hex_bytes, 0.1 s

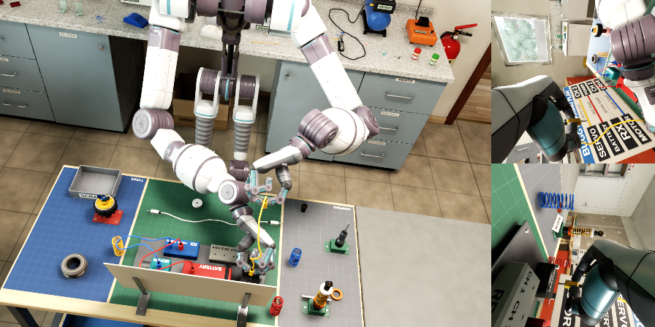R 134 1198 627, -23 46 -85, 93 -15 -34, 0, tips 24 43 133, 27 70 135, 9 55 79. L 140 941 694, -9 58 -81, 100 1 -10, 0, tips 24 -42 133, 27 -69 136, 9 -56 79. Base. Camera 1293, 7 74 66, 100 -10 0

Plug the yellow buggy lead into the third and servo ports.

800800800800800800FFF800800800800800800800800800800800800800800800FFF8008008008077F380D800800800800800800
